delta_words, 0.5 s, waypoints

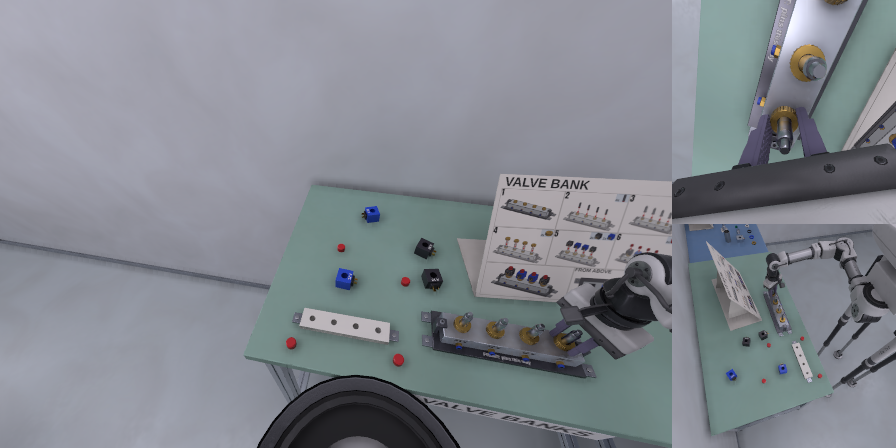R 461 552 208, -2 100 -1, -36 0 93, 30. Base. Camera 613, 0 72 69, 100 0 0

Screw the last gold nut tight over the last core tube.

R right 5 away 2 cw 37 tipright 1 close 10 B500500500
